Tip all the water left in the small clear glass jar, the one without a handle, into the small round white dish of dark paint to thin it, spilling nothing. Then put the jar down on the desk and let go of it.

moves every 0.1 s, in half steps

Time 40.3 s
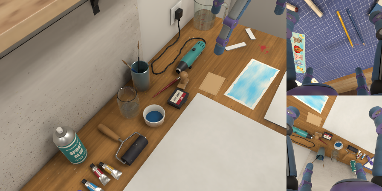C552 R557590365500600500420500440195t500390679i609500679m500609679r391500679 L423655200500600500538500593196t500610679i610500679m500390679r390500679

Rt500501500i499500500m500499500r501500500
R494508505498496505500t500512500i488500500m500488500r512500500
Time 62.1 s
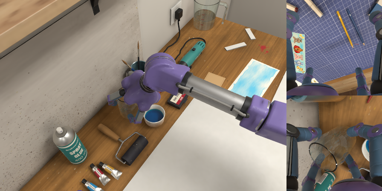C552 R473672374456585528514537408086t500447678i553500678m500553678r448500678 L423655200500600500538500593196t500610679i610500679m500390679r390500679

Rt500490501i511500501r488500501
Ri507500501m500507501r493500501
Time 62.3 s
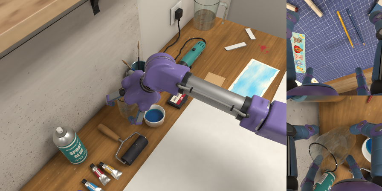C552 R473672374456585528514537408105t500438678i562500678m500562678r438500678 L423655200500600500538500593196t500610679i610500679m500390679r390500679

hold
hold
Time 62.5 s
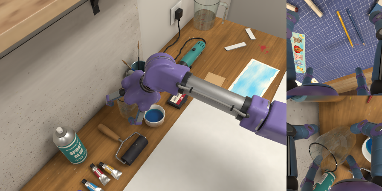C552 R473672374456585528514537408107t500437679i564500679m500564679r437500679 L423655200500600500538500593196t500610679i610500679m500390679r390500679

R500496500m500499500
R500482500
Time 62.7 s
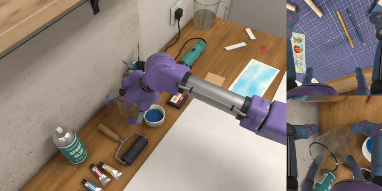C552 R473672374456585528514537408107t500437679i564500679m500563679r437500679 L423655200500600500538500593196t500610679i610500679m500390679r390500679

R502466499
R504450498
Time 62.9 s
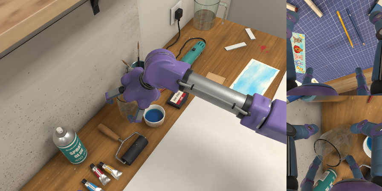C552 R473667374455585528514537408107t500437679i564500679m500563679r437500679 L423655200500600500538500593196t500610679i610500679m500390679r390500679

R509436495
R520422492499500498500
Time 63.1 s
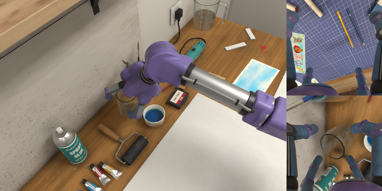C552 R475660374455585528514537408106t500437679i564500679m500563679r437500679 L423655200500600500538500593196t500610679i610500679m500390679r390500679

R534420482
R550428474
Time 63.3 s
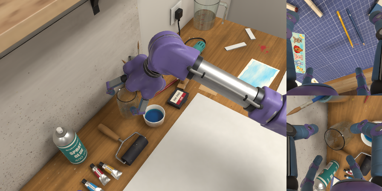C552 R479651371456585528514537408106t500437679i564500679m500563679r437500679 L423655200500600500538500593196t500610679i610500679m500390679r390500679

R563440469
R574452468
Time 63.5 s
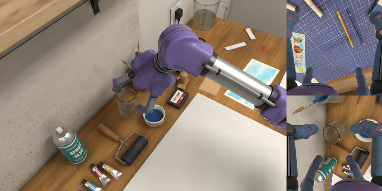C552 R486645368456585528513538408106t500437679i564500679m500563679r437500679 L423655200500600500538500593196t500610679i610500679m500390679r390500679

R576458469
R570464474
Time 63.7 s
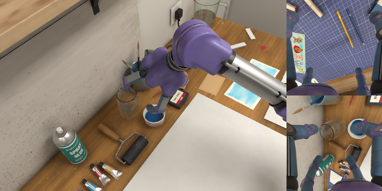C552 R492642365456585529513538408106t500437679i564500679m500563679r437500679 L423655200500600500538500593196t500610679i610500679m500390679r390500679

R558470481
R543480487
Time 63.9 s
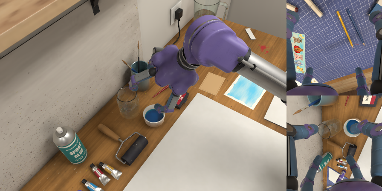C552 R499638363456585528513538408106t500437679i564500679m500563679r437500679 L423655200500600500538500593196t500610679i610500679m500390679r390500679

R531488490
R516494496
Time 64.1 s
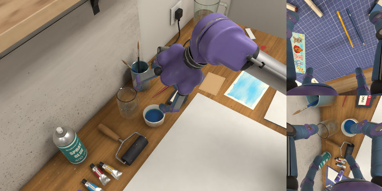C552 R502637362456585528514537408106t500437679i564500679m500563679r437500679 L423655200500600500538500593196t500610679i610500679m500390679r390500679

hold
hold
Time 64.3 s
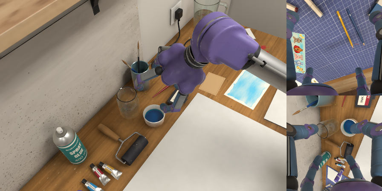C552 R502636362456585528514537408106t500437679i564500679m500563679r437500679 L423655200500600500538500593196t500610679i610500679m500390679r390500679

hold
hold
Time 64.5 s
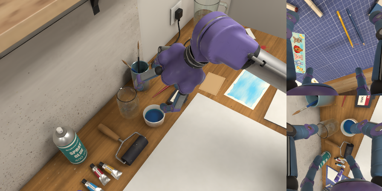C552 R502636362456586528514537408106t500437679i564500679m500563679r437500679 L423655200500600500538500593196t500610679i610500679m500390679r390500679

hold
hold
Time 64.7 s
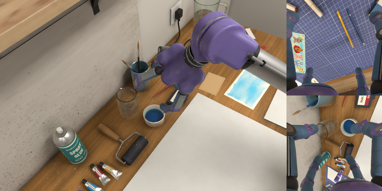C552 R502636362456586527514537408106t500437679i564500679m500563679r437500679 L423655200500600500538500593196t500610679i610500679m500390679r390500679

hold
hold
